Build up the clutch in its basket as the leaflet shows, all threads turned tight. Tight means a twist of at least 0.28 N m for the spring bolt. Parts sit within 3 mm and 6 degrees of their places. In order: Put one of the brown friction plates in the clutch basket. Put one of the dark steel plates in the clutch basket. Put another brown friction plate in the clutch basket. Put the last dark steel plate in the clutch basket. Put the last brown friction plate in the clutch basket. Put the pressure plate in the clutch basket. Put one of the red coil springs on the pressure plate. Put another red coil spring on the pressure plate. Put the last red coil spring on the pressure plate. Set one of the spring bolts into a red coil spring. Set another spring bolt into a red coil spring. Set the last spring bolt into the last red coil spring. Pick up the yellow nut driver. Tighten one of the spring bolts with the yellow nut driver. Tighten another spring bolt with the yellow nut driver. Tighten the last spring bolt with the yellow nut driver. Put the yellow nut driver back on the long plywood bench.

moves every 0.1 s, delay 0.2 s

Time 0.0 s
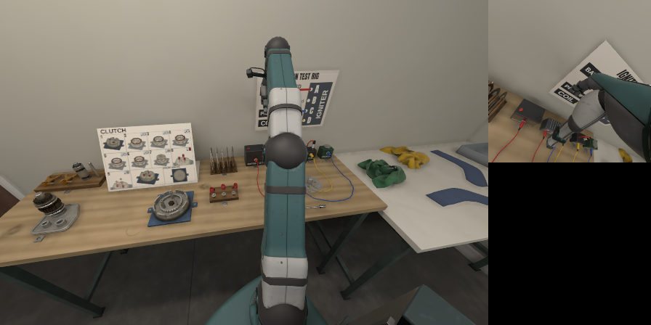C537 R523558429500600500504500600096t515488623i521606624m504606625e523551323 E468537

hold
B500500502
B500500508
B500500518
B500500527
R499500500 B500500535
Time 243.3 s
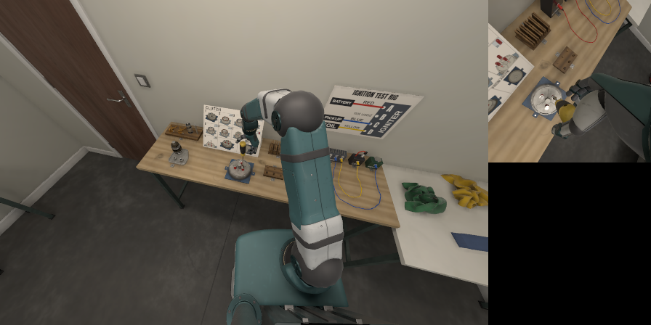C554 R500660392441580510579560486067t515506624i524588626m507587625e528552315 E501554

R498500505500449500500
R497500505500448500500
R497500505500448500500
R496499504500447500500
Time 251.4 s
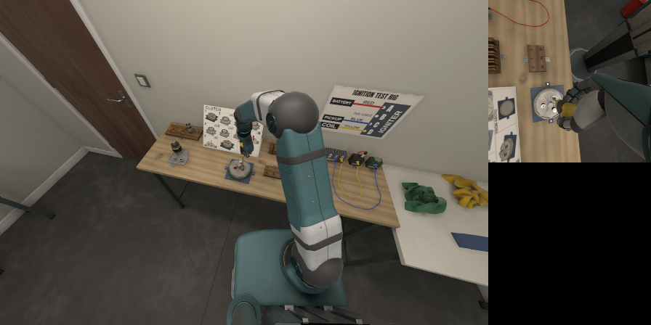C554 R500661390472581551539559429035t514522624i525570625m507575626e525551313 E501554

hold
hold
R500500500500500500500
hold
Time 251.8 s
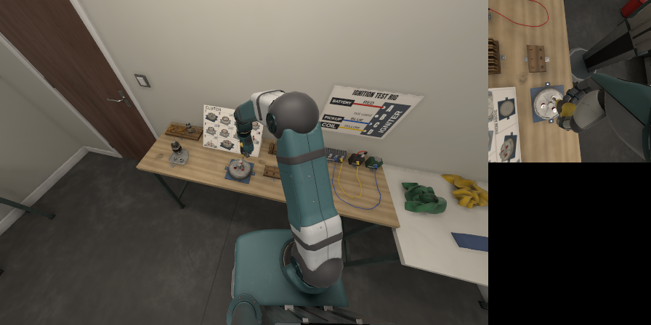C554 R500661390472581551539559429035t514522624i525570625m507575626e525551314 E501554

hold
hold
R500500500500500500500
hold
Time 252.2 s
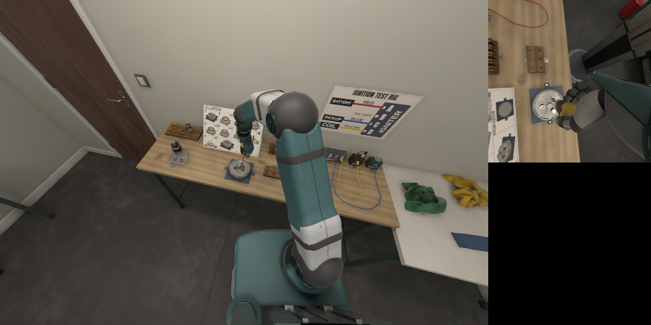C554 R500661390472582550539557428034t515523623i525570625m507574626e525552314 E501554

hold
hold
hold
R500501502504501501500t504515497i498490498m499489497
R499501503505501502500t500499500i500499500m500499500
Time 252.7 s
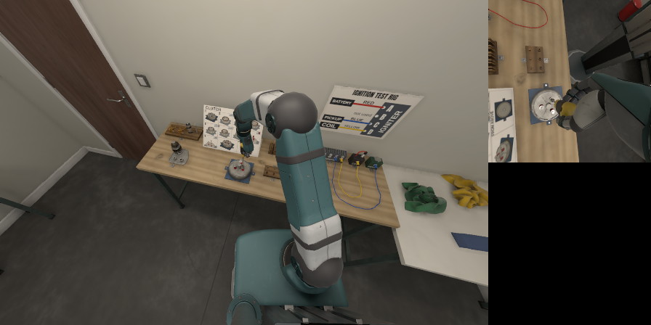C554 R500661390472583549540556427034t516523623i525570625m507574626e525552314 E501554

Rt500498500i500502500m500502500
R500502502503501501500t500498500i500504500m500504500
Rt500492500i500512500m500511500
R500500500501499500500t500485500i500518499m500515500
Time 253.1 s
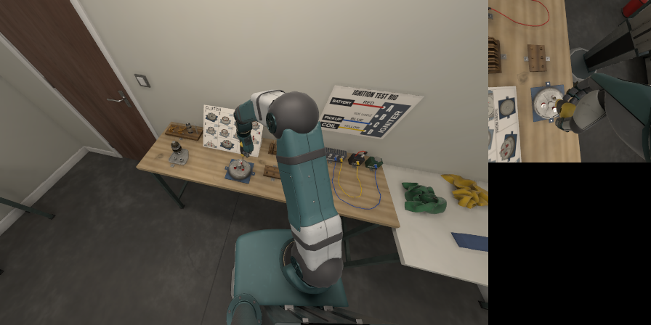C554 R500661391471580552539560430041t515519624i525573626m507576625e525551313 E501554

R501499500500492500500t500487500i499514499m500509500
R502500501500483500500t500494501i499505500m500503500
R503500502500473500500
R503499503500465500500t500501500i500498500
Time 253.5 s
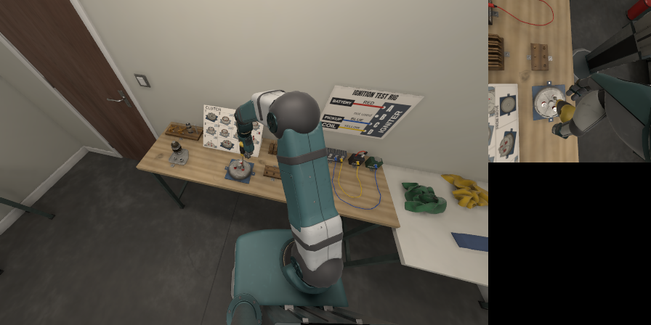C554 R500661391465580549547560435069t515505624i524589625m507588625e526551313 E501554

R503499504500457500500
R502500505500451500500
R502500505500449500500
R501500506501448500500
